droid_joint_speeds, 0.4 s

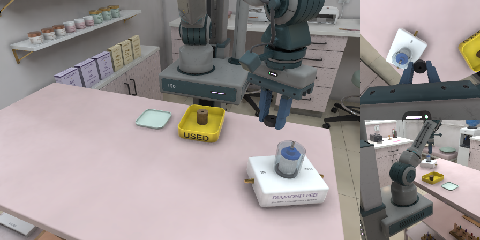R joints -12 46 43 72 -30 74 -98, 557 355 159, -1 1 -100, -47 -88 0, 29. Torso joints 515. Base. Camera 1031 366 445, -76 -36 -54, -40 92 -4

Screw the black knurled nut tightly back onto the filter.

[-0.18, 0.39, 0.27, -0.60, -0.35, 0.34, -1.89, 0.83, 0.000, 0.000, 0.000, 0.000]
